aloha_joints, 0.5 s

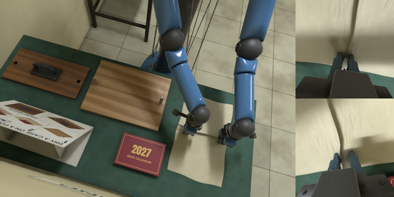R joints -24 36 42 0 -78 -50, 580 5 13, 0 1 -100, 96 -28 0, 27. L joints -4 37 41 0 -78 -102, 628 177 13, 0 1 -100, -96 27 0, 18. Torso joints 742. Base. Camera 854 -265 1006, -40 7 -92, -1 100 8
[-0.072, 0.646, 0.712, -0.005, -1.358, -1.773, 0.19, -0.413, 0.634, 0.735, 0.006, -1.370, -0.877, 0.29, 0.742, 0.000, 0.000, 0.000]

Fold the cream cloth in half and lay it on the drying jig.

[-0.072, 0.664, 0.664, -0.004, -1.333, -1.773, 0.04, -0.410, 0.652, 0.683, 0.011, -1.347, -0.881, 0.07, 0.742, 0.000, 0.000, 0.000]
